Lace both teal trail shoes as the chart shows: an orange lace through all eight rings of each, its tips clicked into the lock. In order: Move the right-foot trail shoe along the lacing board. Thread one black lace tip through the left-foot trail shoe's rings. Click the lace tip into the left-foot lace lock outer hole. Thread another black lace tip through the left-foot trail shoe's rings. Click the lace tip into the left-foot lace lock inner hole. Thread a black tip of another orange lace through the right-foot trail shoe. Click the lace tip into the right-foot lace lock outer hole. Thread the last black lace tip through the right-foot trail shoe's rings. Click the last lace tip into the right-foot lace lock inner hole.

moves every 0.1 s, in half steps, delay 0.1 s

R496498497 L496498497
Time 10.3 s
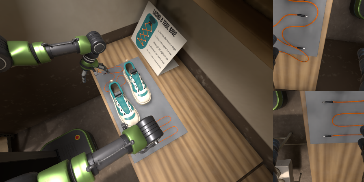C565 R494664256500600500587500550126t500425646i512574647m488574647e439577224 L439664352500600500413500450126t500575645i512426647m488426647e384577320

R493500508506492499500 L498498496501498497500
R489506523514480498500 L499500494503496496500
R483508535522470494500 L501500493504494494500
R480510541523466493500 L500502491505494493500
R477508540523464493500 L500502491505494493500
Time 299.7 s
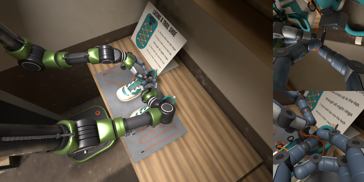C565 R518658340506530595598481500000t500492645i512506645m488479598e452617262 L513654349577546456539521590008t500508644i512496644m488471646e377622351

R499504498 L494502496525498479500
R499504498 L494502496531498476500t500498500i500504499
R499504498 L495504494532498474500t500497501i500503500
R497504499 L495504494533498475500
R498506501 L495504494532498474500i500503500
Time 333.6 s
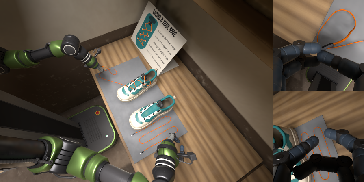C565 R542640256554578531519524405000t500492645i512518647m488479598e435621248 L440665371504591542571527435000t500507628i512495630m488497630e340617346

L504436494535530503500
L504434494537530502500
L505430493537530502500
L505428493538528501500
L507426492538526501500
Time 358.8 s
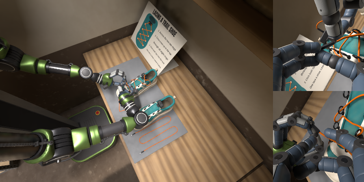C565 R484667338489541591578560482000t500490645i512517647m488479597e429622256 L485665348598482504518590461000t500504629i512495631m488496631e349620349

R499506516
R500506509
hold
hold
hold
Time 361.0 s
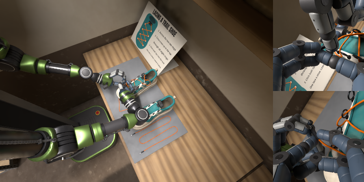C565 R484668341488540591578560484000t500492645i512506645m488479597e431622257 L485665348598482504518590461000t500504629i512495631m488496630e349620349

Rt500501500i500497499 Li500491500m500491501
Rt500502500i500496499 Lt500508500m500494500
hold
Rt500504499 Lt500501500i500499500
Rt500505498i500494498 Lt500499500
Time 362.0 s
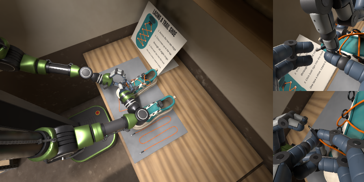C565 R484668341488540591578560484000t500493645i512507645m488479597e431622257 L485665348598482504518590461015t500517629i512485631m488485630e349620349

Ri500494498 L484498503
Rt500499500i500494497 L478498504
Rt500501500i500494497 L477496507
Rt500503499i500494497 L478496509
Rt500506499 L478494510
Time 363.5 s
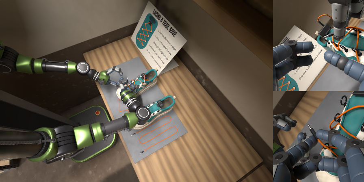C565 R487668340492548587584550480000t500490646i512505645m488479597e431622256 L480665351600492505509581442015t500517629i512485631m488485630e345619347

R518500491483500479500 L505508506459506517500
R515500490485500478500 L505508506460506519500
R511498490484500481500 L505508506459506522500
R508498489484500481500 L505508506460506524500
R507498488484500481500 L505508506460508524500
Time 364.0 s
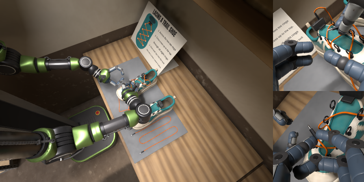C565 R492668338501559581591533474000t500490645i512505644m488479597e429622256 L482668353600510500495557418015t500517629i512485631m488485630e350620344

R507498488484500481500 L506508504462508523500
R507498488484498481500 L505508502463508524500
R506500488484498481500 L505506502464510526500
R504500489484498481500 L504508505465512528500
R502500490482498482500 L504508505466512527500
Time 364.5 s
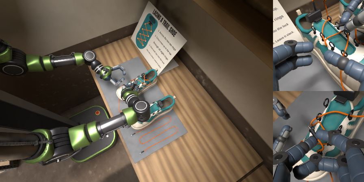C565 R493669335508567574594519473000t500490645i512505644m488479597e427622255 L483670353596525490482533407015t500517629i512485631m488485630e356621345

R501500493482498482500 L506508504467512529500
R501502493482498482500 L509508505467514529500
R499502494484496481500 L508508503468516531500
R498502496484496481500 L506508504471518532500
R497502499484494481500 L506506499474518533500
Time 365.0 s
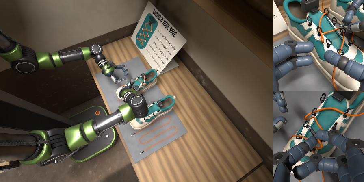C565 R494669333516574565596502473000t500490645i512505644m488479597e425622254 L484673354587540473469505405015t500517629i512485631m488485630e366622348

R498504501485494483500 L506506499475520532500
R499506503485492483500 L505506497475522532500
R498510505485492483500 L505506497478522533500
R497512508485492483500 L505504496479522535500
R495512509485492483500 L506504495480522536500
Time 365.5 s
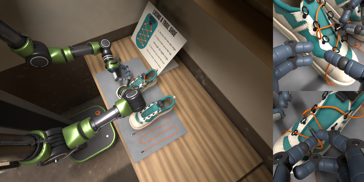C565 R494671334524578557597485479000t500490645i512505644m488479597e424622254 L485675353568554451456476413015t500517629i512485631m488485630e383621357

R494512510485490483500 L506504495480522536500
R494510510485490483500 L505504496483522533500
R495508509 L503502496487516524500
hold
hold
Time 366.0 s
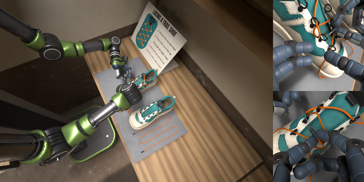C565 R494674336529581552596474486000t500490645i512505644m488479597e424622254 L486676352550559436452457423015t500517629i512485631m488485630e395618364

hold
hold
L492492502512500488500t500504500i500496500m500496500
R499498498 L486486507519502475500
L479480508528504466500t500504500i500496500m500496500
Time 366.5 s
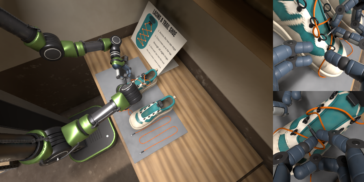C565 R494674336529581552596474487000t500490645i512505644m488479597e424622254 L486675353552560439450463422020t500519630i512482631m488482630e393619363

L478478509529504464500
L477478507529506464500
L478480506529506464500
L480482505530508466500
L481484502531510467500
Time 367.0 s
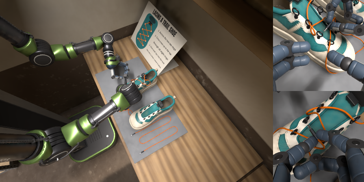C565 R494674336529581552596474487000t500490645i512505644m488479597e424622254 L481671354565557449441495420024t500521630i512480631m488480631e382622357

L483486502531512467500
L482486500532514469500
L483488497532516469500
L482488495533518471500
L484492494531520472500
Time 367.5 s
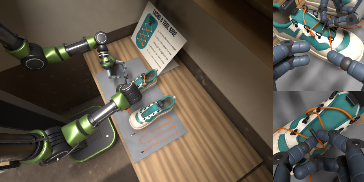C565 R494674336529581552596474487000t500490645i512505644m488479597e424622254 L478668355572552454436524427024t500521630i512480631m488480631e375622353

L486494494531522472500
L487496491530524475500
L488496488530524475500
L484498481530526475500
L483500475530526475500
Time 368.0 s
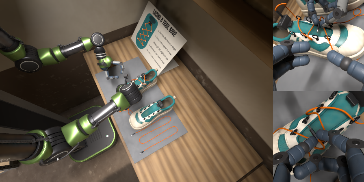C565 R494674336529581552596474487000t500490645i512505644m488479597e424622255 L476667353574548453433555450024t500521630i512480631m488480631e369622350

L483502468529528477500
L483504464529528477500
L484502461527530478500
L481502460528530480500
L482502462528532480500
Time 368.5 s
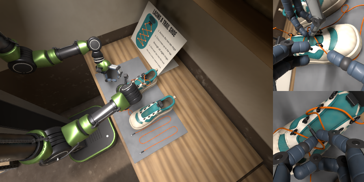C565 R494674336529581552596474487000t500490645i512505644m488479597e424622255 L472668345571546447436574478024t500521630i512480631m488480631e363622348

L482502462528532480500
L482502462528532480500
L482502462526532481500
L482502462526532481500
L482502462526534481500
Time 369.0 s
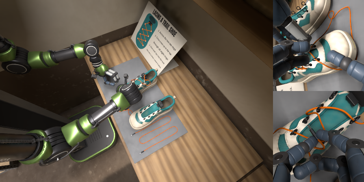C565 R494674336529581552596474487000t500490645i512505644m488479597e424622255 L469668338565547441445583505024t500521630i512480631m488480631e359622347

L482502462526534481500
L484502461527534483500
L484502461525534483500
L484502461525534483500
L484502461525536483500
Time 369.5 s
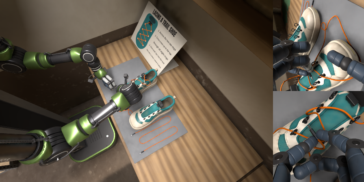C565 R494674336529581552596474487000t500490645i512505644m488479597e424622255 L465669329555552435463585537024t500521630i512480631m488480631e355621348

L484502461525536483500
L484502463526536485500
L484502463526536485500
L486502462526536485500
L486504462526536485500
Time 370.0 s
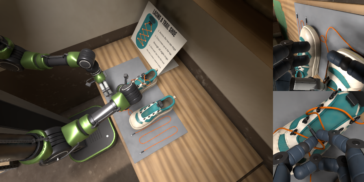C565 R494674336529581552596474487000t500490645i512505644m488479597e424622255 L462670321543560432485579560024t500521630i512480631m488480631e354621351

L487504464526536485500
L488504466524536486500
L491504467524536486500
L491504467525536488500
L491504467525536488500
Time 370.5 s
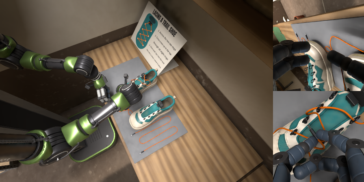C565 R494674336529581552596474487000t500490645i512505644m488479597e424622255 L459672314532568434511566574024t500521630i512480631m488480631e355621353

L490502465525536488500
L490502465525538488500
L488504466525538488500
L488504466525538488500
L489504468526536490500
